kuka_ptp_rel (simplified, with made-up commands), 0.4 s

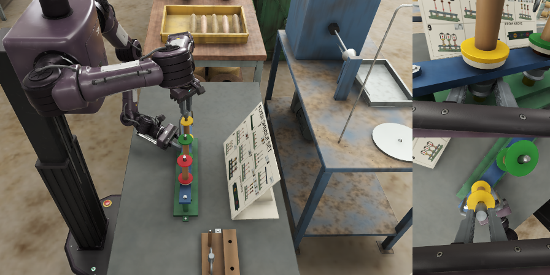R joints 97 -7 -109 88 -70 8 51, 386 104 270, 0 0 -100, -71 -70 0, 20. L joints 17 34 -106 73 67 -4 -126, 385 105 59, 89 -40 -24, -41 -91 0, 37. Torso joints 875. Base. Camera 424 -877 1124, 3 70 -72, 100 -3 2

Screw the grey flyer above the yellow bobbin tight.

R: PTP_REL {A1 0.32, A2 -0.01, A3 -0.01, A4 0.05, A5 -0.03, A6 0.43, A7 48.09}
R: GRIP(0.0)
L: PTP_REL {A1 0.14, A2 0.28, A3 -0.09, A4 0.59, A5 0.02, A6 -0.15, A7 -0.26}
L: GRIP(1.3)
SET_torso({t1 -1.8})
